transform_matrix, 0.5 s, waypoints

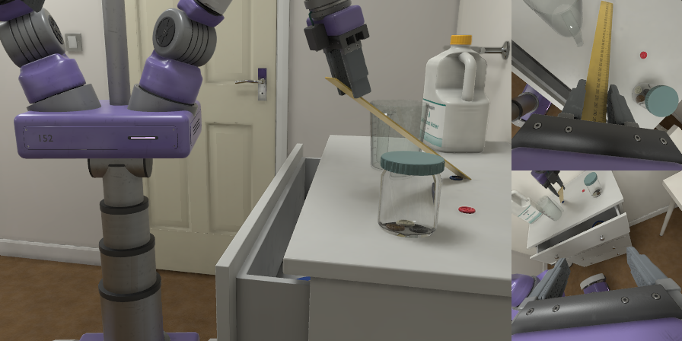R 455 -17 292, 4 77 -63, 92 -28 -28, 94. L 400 487 176, -12 34 -93, 95 32 0, 36. Camera 1184 319 246, -97 2 -26, 2 100 0
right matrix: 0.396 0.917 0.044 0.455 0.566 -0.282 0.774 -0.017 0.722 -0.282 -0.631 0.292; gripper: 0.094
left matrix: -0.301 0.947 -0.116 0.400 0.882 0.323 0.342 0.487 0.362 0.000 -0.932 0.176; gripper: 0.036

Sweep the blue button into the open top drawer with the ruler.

right matrix: 0.396 0.917 0.045 0.456 0.566 -0.283 0.774 -0.017 0.723 -0.282 -0.631 0.292
left matrix: -0.313 0.946 -0.085 0.429 0.918 0.325 0.229 0.405 0.244 -0.006 -0.970 0.200; gripper: 0.000
